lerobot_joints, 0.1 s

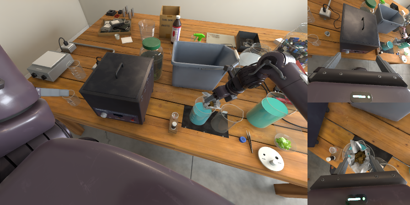R joints 73 24 -70 68 -80 -10 -97, 596 -69 209, 10 30 -95, 71 -69 -14, 65. L joints 157 11 65 143 84 36 -52, 206 438 418, 67 -11 -73, 15 -95 29, 110. Torso joints 788. Base. Camera 120 33 728, 51 25 -82, 44 -90 0
{"right_j1.pos": 73.1, "right_j2.pos": 24.1, "right_j3.pos": -69.5, "right_j4.pos": 67.7, "right_j5.pos": -80.3, "right_j6.pos": -9.8, "right_j7.pos": -97.1, "right_grip.pos": 59, "left_j1.pos": 157.4, "left_j2.pos": 10.6, "left_j3.pos": 64.6, "left_j4.pos": 142.7, "left_j5.pos": 83.7, "left_j6.pos": 36.3, "left_j7.pos": -52.0, "left_grip.pos": 100, "t1.pos": 788.1, "forward.pos": 0.0, "left.pos": 0.0, "turn_left.pos": 0.0}

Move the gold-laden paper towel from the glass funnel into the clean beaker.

{"right_j1.pos": 73.1, "right_j2.pos": 24.0, "right_j3.pos": -69.6, "right_j4.pos": 67.4, "right_j5.pos": -80.4, "right_j6.pos": -9.7, "right_j7.pos": -97.1, "right_grip.pos": 57, "left_j1.pos": 157.4, "left_j2.pos": 10.6, "left_j3.pos": 64.6, "left_j4.pos": 142.7, "left_j5.pos": 83.7, "left_j6.pos": 36.3, "left_j7.pos": -52.0, "left_grip.pos": 100, "t1.pos": 788.1, "forward.pos": 0.0, "left.pos": 0.0, "turn_left.pos": 0.0}
